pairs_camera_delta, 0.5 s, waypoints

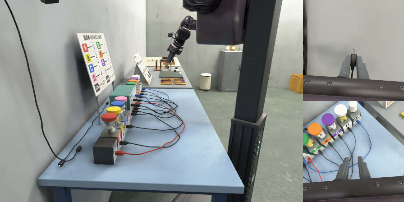R 119 -278 1411, -41 70 59, 63 -25 74, 20. L -325 -253 445, -70 39 -60, -71 -45 54, 13. Base. Camera 462, 0 -95 -31

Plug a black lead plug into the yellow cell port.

R: position x=+0 y=+0 z=+0 rotation rx=-0.6 ry=+0.0 rz=+0.2 | L: position x=+0 y=-12 z=-7 rotation rx=-2.1 ry=-1.6 rz=+0.9 grip=-13 | base forward=+0 left=+0 turn_left=+0.0
